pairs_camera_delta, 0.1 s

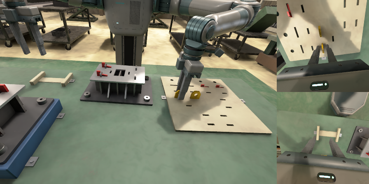R -445 -174 569, -6 80 60, 100 7 0, 60. L 180 9 573, -6 80 60, 0 60 -80, 28. Camera 358, 6 -80 -60

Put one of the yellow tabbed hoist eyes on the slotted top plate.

R: position x=+0 y=+0 z=+0 | L: position x=+0 y=+2 z=+2 rotation rx=-0.1 ry=+0.0 rz=-0.1
